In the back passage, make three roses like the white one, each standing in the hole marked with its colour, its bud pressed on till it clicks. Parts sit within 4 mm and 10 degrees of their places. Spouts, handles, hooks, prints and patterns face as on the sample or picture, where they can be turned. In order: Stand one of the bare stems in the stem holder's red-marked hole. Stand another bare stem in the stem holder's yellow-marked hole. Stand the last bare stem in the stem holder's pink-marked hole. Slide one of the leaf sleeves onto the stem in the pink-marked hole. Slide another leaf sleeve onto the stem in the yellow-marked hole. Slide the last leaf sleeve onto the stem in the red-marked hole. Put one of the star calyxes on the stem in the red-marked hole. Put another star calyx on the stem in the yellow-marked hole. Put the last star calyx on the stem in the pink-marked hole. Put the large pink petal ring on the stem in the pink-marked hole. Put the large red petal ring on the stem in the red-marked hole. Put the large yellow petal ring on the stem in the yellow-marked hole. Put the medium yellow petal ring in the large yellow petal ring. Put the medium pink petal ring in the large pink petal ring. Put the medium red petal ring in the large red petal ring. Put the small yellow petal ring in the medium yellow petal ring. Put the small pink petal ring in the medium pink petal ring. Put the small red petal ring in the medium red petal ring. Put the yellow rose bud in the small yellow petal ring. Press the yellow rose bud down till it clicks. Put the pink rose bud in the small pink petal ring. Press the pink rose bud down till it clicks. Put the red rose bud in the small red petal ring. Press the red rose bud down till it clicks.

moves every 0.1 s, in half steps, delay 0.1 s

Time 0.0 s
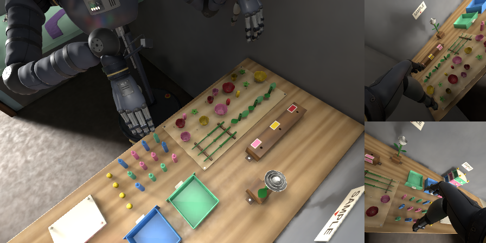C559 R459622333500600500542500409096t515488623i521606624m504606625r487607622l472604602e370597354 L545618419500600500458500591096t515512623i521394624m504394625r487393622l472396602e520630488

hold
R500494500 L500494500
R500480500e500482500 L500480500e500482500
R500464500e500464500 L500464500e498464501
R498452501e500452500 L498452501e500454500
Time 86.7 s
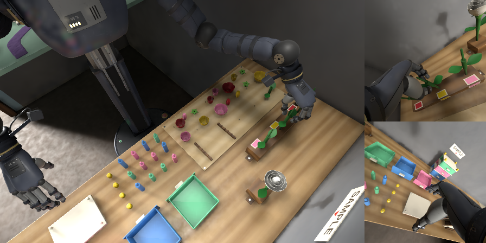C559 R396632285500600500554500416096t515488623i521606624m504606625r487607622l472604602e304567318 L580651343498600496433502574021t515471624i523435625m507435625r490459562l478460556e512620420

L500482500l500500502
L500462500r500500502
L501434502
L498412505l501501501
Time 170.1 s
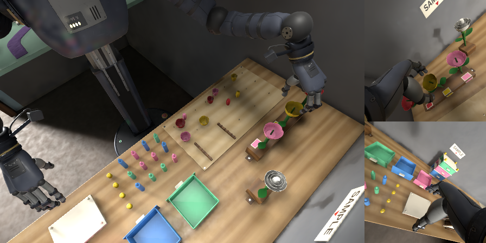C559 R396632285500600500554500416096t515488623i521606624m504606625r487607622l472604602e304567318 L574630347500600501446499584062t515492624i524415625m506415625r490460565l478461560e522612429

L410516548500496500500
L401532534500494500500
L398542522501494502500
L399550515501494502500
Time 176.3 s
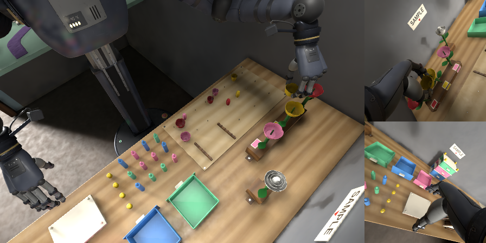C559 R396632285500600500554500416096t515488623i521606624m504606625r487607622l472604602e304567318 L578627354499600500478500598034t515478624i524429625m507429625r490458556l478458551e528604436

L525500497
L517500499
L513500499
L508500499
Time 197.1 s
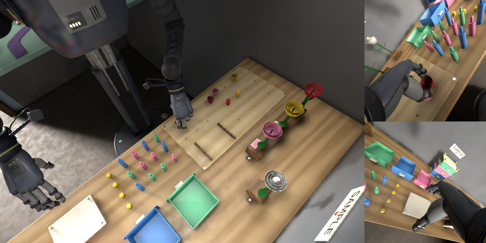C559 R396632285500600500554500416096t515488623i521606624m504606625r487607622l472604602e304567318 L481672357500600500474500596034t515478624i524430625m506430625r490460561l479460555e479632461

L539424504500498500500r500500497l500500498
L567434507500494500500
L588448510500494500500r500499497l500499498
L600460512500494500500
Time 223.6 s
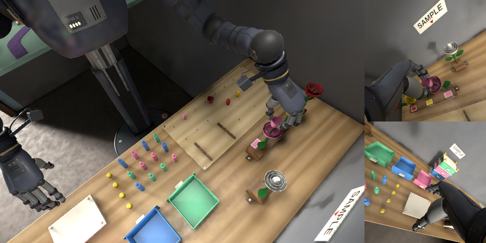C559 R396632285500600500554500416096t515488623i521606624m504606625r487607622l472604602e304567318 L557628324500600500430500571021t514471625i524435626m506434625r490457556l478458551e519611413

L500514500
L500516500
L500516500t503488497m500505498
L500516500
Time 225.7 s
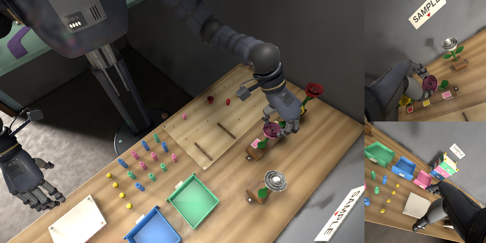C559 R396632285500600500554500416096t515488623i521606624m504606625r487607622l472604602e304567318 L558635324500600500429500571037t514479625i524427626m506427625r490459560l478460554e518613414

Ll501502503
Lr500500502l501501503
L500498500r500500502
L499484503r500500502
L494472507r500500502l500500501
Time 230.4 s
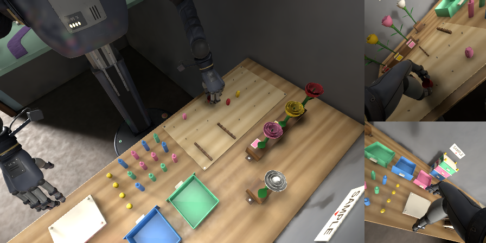C559 R396632285500600500554500416096t515488623i521606624m504606625r487607622l472604602e304567318 L515677387499600500451500587023t515474624i524437626m506435625r490460566l478461559e487615486

Lt501490498i499505499m500503499
L500490500r500500497l501499497
L500476500r500500497l501499497
L504452500
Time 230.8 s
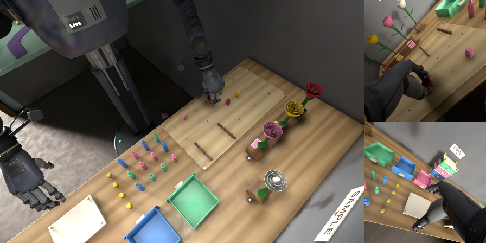C559 R396632285500600500554500416096t515488623i521606624m504606625r487607622l472604602e304567318 L515676387500600500450500587021t515472624i524437626m506435625r490460563l479461556e488614486

L514428498500498500500r500500497l500500498
L537418494r500500497l500500498
L565426488500496500500
L587436484500494500500
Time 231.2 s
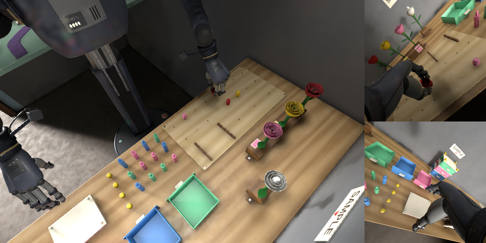C559 R396631285500600500554500416096t515488623i521606624m504606625r487607622l472604602e304567318 L523659386500600500449500586021t515472624i524437626m506435625r490460559l479460553e497608486

L597446482500494500500r500499498l500499499
L600452483500496500500
L600454483500494500500
L600452483499494498500t501491498i499506498r499499499l500499499
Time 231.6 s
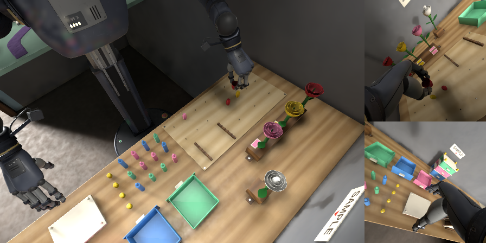C559 R396632285500600500554500416096t515488623i521606624m504606625r487607622l472604602e304567318 L544648382499600500445500584021t515472624i524437626m506435625r490459557l478459552e511601481

L600454483499494498500
L600454483500494500500
L600454483500494500500t502489497m500504498r500499499
L599452481500494500500t502488497i499506498
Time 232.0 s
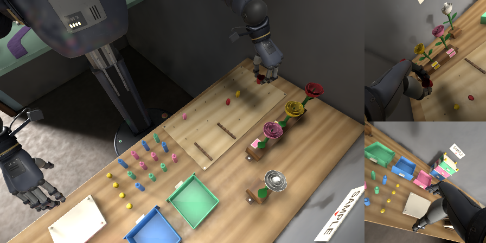C559 R396632285500600500554500416096t515488623i521606624m504606625r487607622l472604602e304567318 L566638379499600500442500581021t515472624i524437626m506435625r490458556l478458551e522594473

L597452482499494498500i499507498m500505498
L596456483499496498500
L592462485500496500500r500499500
L581470485
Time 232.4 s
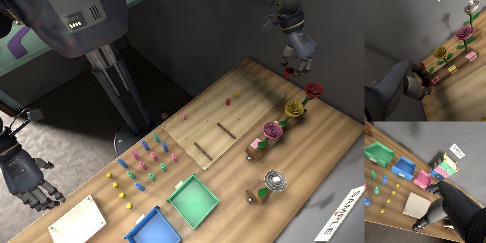C559 R396632285500600500554500416096t515488623i521606624m504606625r487607622l472604602e304567318 L584630376500600500439500580021t515472624i524437626m506435625r490458556l478458551e528592465

L567482487499498498500
L549492491
L532496494
L523498496t501490497i499506498m500504499
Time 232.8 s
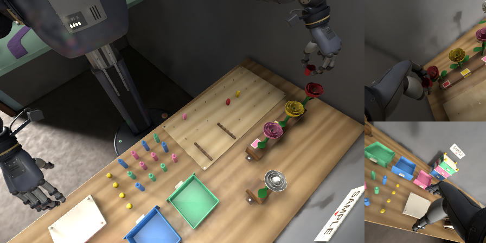C559 R396632285500600500554500416096t515488623i521606624m504606625r487607622l472604602e304567318 L597626374499600500438500579021t515472624i524437626m506435625r490457556l478458551e532592454

L517498499t501492498i499505499m500503500
L513500499
hold
hold
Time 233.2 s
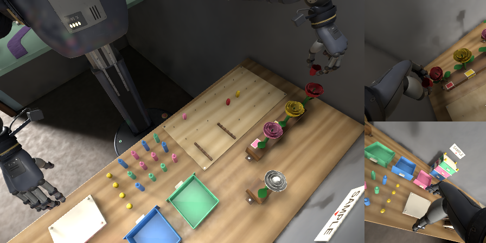C559 R396632285500600500554500416096t515488623i521606624m504606625r487607622l472604602e304567318 L601626373500600499438500579021t515472624i524437626m507435626r490457556l478458551e533592450

hold
hold
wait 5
L500500496
L501500488
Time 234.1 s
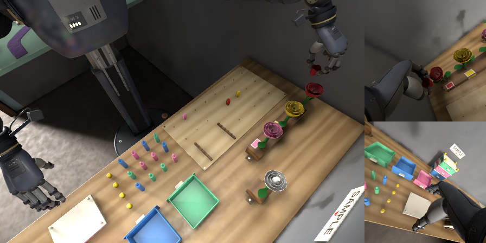C559 R396632285500600500554500416096t515488623i521606624m504606625r487607622l472604602e304567318 L601626373500600499438500579021t515472624i524437626m507435626r490457556l478458551e533592450

L502500475500502500500
L501500464500504500500
L501502458500506500500
L501504458499506498500
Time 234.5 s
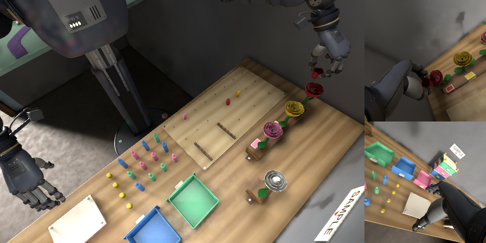C559 R396632285500600500554500416096t515488623i521606624m504606625r487607622l472604602e304567318 L601627367500600499440500580021t515472624i524437626m507435626r490457556l478458551e534593443

L502506471
L501508484
L500512496
L500514500
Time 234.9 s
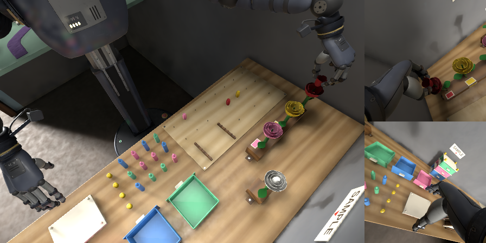C559 R396632285500600500554500416096t515488623i521606624m504606625r487607622l472604602e304567318 L601628362500600499442501581021t515472624i524437626m507435626r490457556l478458551e534594438

L501516502
L500516500
L498518501
L498518501
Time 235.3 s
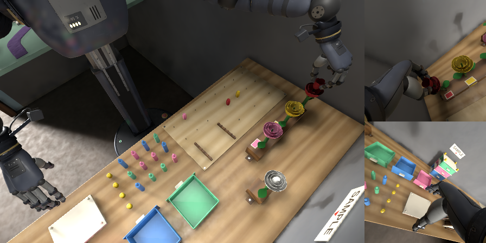C559 R396632285500600500554500416096t515488623i521606624m504606625r487607622l472604602e304567318 L602632362500600499442501581021t515472624i524437626m507435626r490457556l478458551e533595439

L498516501
L498512501
L498508501
hold
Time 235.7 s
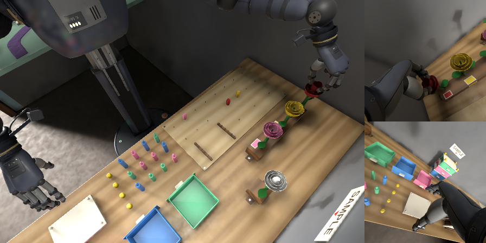C559 R396632285500600500554500416096t515488623i521606624m504606625r487607622l472604602e304567318 L601635362501600499442501581021t515472624i524437626m507435626r490457556l478458551e533596439

hold
hold
Lt501496499i499503499m500502499
Lt499500500i500501500m500501500
Lt500502500i500498500m500498500
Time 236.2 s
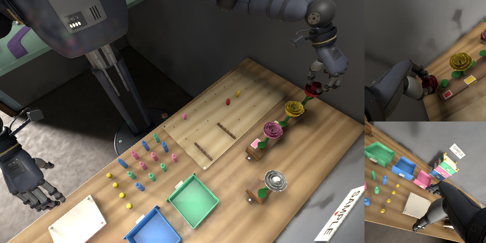C559 R396632285500600500554500416096t515488623i521606624m504606625r487607622l472604602e304567318 L601635362501600499442501581022t515473624i524437626m507435626r490457556l478458551e533596439

Lt500502500i500497500m500497500
L500500500t500503500i500496500m500495500
Lt500506500i500491500m500494500r500501502l500501501
Lt500504500i500493500r500500504l501503503
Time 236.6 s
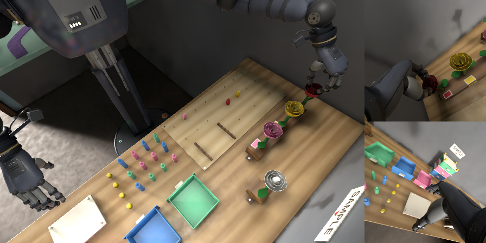C559 R396632285500600500554500416096t515488623i521606624m504606625r487607622l472604602e304567318 L601635362501600499442501581031t515477624i524432626m507430626r490457556l478459551e533596439

Lr500501504l501502505
hold
Li500500499r500503504l500500502
L498492501r500502505l500500502
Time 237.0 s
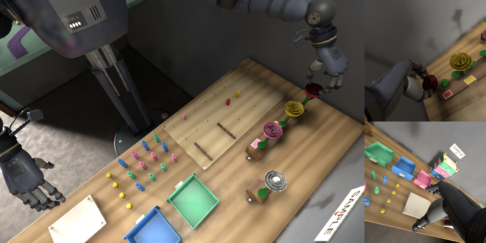C559 R396632285500600500554500416096t515488623i521606624m504606625r487607622l472604602e304567318 L601635362501600499442501581037t515479624i524427626m507427626r490459561l479461556e533596439

L499476503
L486470517l500500502
L464478541r500500501
L442500557r500500501l501500502
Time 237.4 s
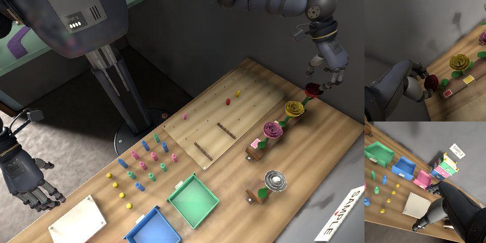C559 R396632285500600500554500416096t515488623i521606624m504606625r487607622l472604602e304567318 L598631366501600499441501581037t515479624i524427625m507427626r490460565l478461558e532595446

L429524556501498502500
L423544548501496502500
L421554543501494502500
L422560540501494502500
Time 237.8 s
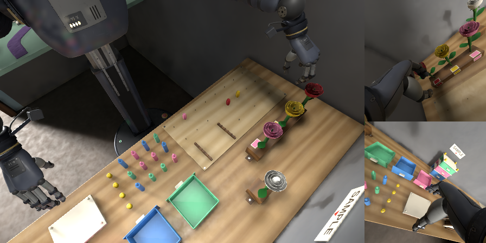C559 R396631285500600500554500416096t515488623i521606624m504606625r487607622l472604602e304567318 L584637376501600499440501580037t515479624i524427625m507427626r490460566l479461559e528594461

L421560538501496502500
L422560540501496502500
L422560540501494502500
L423560539
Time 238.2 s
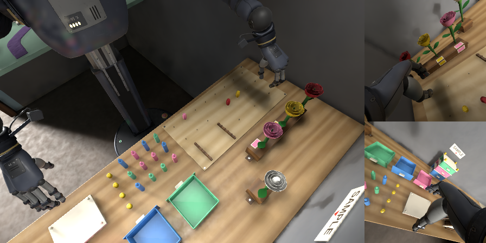C559 R396631285500600500554500416096t515488623i521606624m504606625r487607622l472604602e304567318 L564651385500600499436500577037t515479624i524427625m507427626r490460566l479461559e517597477

L425560538500496500500
L432556535502496499500
L444548527
L462534517
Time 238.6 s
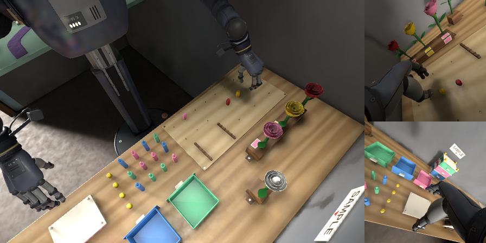C559 R396632285500600500554500416096t515488623i521606624m504606625r487607622l472604602e304567318 L551661391500600500434500575037t515479624i524427625m507427626r490460566l479461559e508602484

L476522511501500502500
L489512505
hold
hold
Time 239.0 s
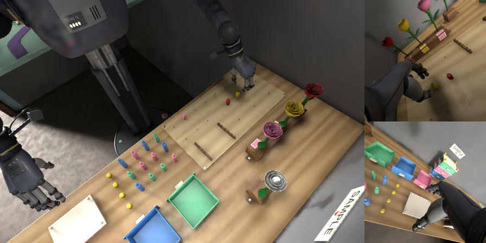C559 R396632285500600500554500416096t515488623i521606624m504606625r487607622l472604602e304567318 L547666393500600500434500575037t515479624i524427625m507427626r490460566l479461559e503604486

hold
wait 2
L498512501t500496500i500504500m500504499
L498526501
L500538500t500496500
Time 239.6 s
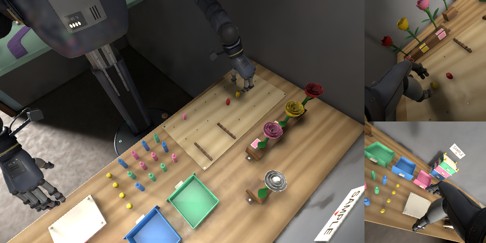C559 R396632285500600500554500416096t515488623i521606624m504606625r487607622l472604602e304567318 L546668393500600500434500575031t515477624i524430625m507430625r490460566l479461559e502605485

L500542500t501496499i499500500m500502499r500500499
L500536500t500499500i500501500m500501500r499500500
L500526500t500497500i500501500m500501500r500500499
L500512500t500494499i500503500m500503500r500500498l500500498
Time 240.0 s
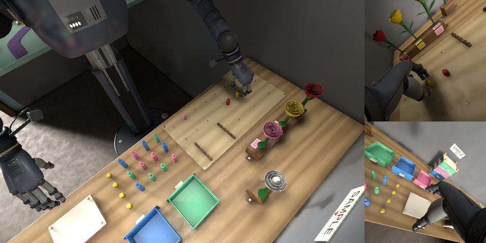C559 R396632285500600500554500416096t515488623i521606624m504606625r487607622l472604602e304567318 L546676393500600500434500575027t515474624i524431625m507432625r490460566l479461559e500608484

L500504500t500501500i500499500m500499500r501500500l500500501
Li500499500m500499500r500500501l500500501
Lm500498501
Lt500498501i500503501m500504501
